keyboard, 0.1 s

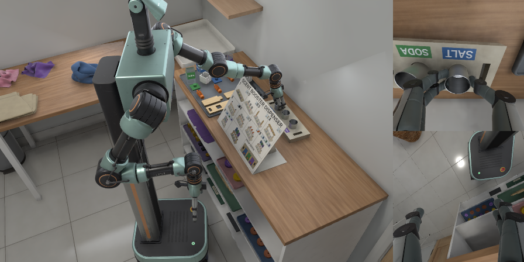R -67 1224 786, 0 99 -11, 9 11 99, 126, tips 0 -75 146, 12 74 147, -12 74 147. L 391 1258 1442, 22 97 6, -31 1 95, 34, tips 0 26 145, 12 -25 146, -12 -25 146. Base. Camera 1315, -4 71 71, 100 6 0

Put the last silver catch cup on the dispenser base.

L> a1 f1 w1 x14
